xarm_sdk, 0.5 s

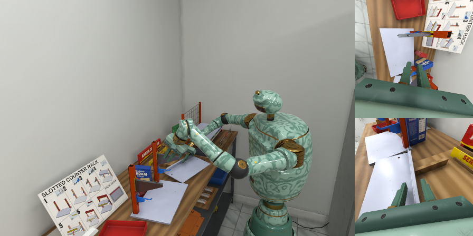R 559 -330 57, 64 55 -54, 71 -70 12, 36. L 667 151 332, 46 -25 -85, 67 -53 51, 15. Base. Camera 691 1230 900, -7 -95 -31, -100 8 -3
right.set_servo_cartesian([559.3, -329.8, 57.1, 167.7, -56.5, 55.7])
right.set_gripper_position(275)
left.set_servo_cartesian([666.9, 150.5, 332.3, 149.0, -4.4, 54.5])
left.set_gripper_position(119)
base.move(0.0, 0.0, 0.0)

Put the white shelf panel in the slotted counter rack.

right.set_servo_cartesian([561.5, -328.9, 41.8, 167.4, -56.5, 55.9])
left.set_servo_cartesian([667.0, 150.6, 332.2, 149.0, -4.4, 54.5])
